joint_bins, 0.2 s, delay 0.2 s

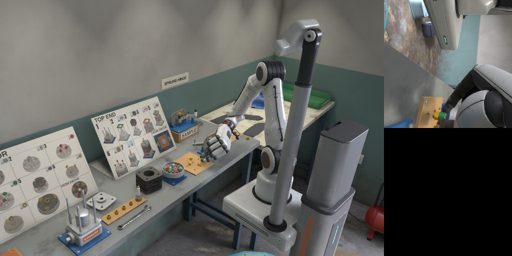R joints 26 21 122 -101 -108 -2, 434 44 46, 39 71 -58, -86 51 5, 1, tips 21 50 176, 23 84 178, 9 61 100, -14 57 89, -30 57 80. Torso joints 462. Base. Camera -521 1084 875, 64 -63 -43, -68 -73 5

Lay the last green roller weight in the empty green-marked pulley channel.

95 134 102 124 115 176 0 128 128 128 128 127 128 128 128 125 128 128 126 127 128 127 128 128 128 128
